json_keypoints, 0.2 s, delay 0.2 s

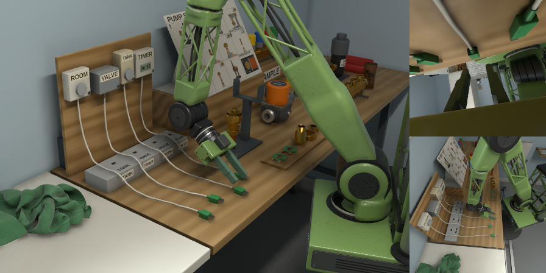R 387 83 45, -73 35 -59, -43 -90 0, 34. Base. Camera 211 1316 756, 20 -88 -42, -97 -24 3
{"arm": {"points": [474.0, 40.6, 116.0, 398.1, 106.8, 45.4, 375.0, 58.4, 45.3]}, "base": [0.0, 0.0, 0.000]}

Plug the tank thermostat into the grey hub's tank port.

{"arm": {"points": [470.7, 42.4, 85.8, 394.7, 108.5, 15.3, 371.6, 60.2, 15.2]}, "base": [0.0, 0.1, 0.000]}
